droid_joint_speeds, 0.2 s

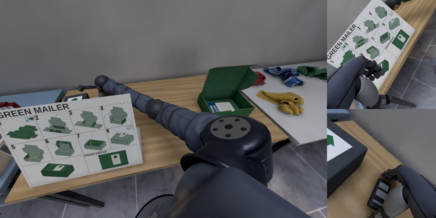R joints 59 16 -34 52 19 -66 42, 768 -238 794, 7 12 -99, 93 -38 2, 96, tips 16 -12 123, 21 104 125, 4 107 125, -13 107 121, -28 105 102. L joints 40 70 -23 130 101 -74 -14, 388 212 955, 3 -6 -100, -40 91 -7, 45, tips 15 -17 124, 21 -77 126, 4 -77 125, -13 -78 122, -27 -80 109. Torso joints 594. Base. Head -49 46. Camera 103 -60 1307, 46 -52 -72, -75 -66 0

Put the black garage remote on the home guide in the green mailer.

[0.00, 0.00, 0.00, 0.00, 0.00, 0.00, 0.00, 0.22, -0.002, 0.066, 0.000, 0.000, -0.055, -0.002, -0.001, -0.050, -0.003, 0.000, -0.055, 0.000, 0.000, -0.035, 0.017, 0.00, 0.00, 0.00, 0.00, 0.00, 0.00, 0.00, 0.53, 0.000, 0.000, 0.000, 0.000, 0.000, 0.000, 0.000, 0.000, 0.000, 0.000, 0.000, 0.000, 0.000, 0.000, 0.000, 0.000, 0.000, 0.000, 0.00, 0.00, 0.00]
